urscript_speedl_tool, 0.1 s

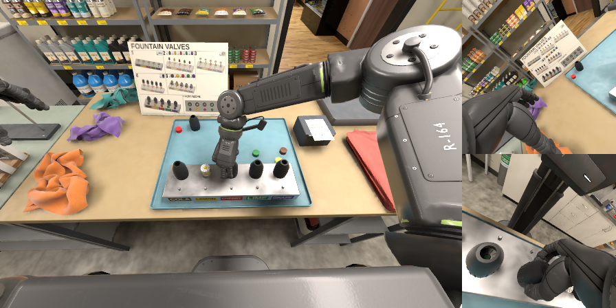R 0 439 276, 6 99 16, -32 17 -93, 38, tips 13 13 105, 21 63 105, 5 64 105, -8 36 47, -18 35 43. L -408 220 245, 0 100 0, 2 0 -100, 81, tips 13 10 103, 18 -89 104, 3 -89 105, -11 -90 102, -24 -88 86. Base. Head -1 53. Camera 527, 0 80 60, 100 0 0

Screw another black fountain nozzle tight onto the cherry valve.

speedl(in_tool([0.000, 0.000, 0.000, 0.00, 0.17, 1.03]), a=5) # right
rq_move(183) # right
set_thumb([0.000, 0.000, 0.000]) # right
set_index([0.000, 0.000, 0.000]) # right
set_middle([0.000, 0.000, 0.000]) # right
set_ring([0.000, 0.000, 0.000]) # right
set_little([0.000, 0.000, 0.000]) # right
speedl(in_tool([0.000, 0.000, 0.000, 0.00, 0.00, 0.00]), a=5) # left
rq_move(0) # left
set_thumb([0.000, 0.000, 0.000]) # left
set_index([0.000, 0.000, 0.000]) # left
set_middle([0.000, 0.000, 0.000]) # left
set_ring([0.000, 0.000, 0.000]) # left
set_little([0.000, 0.000, 0.000]) # left
set_base([0.000, 0.000, 0.00])
set_head([0.00, 0.00])
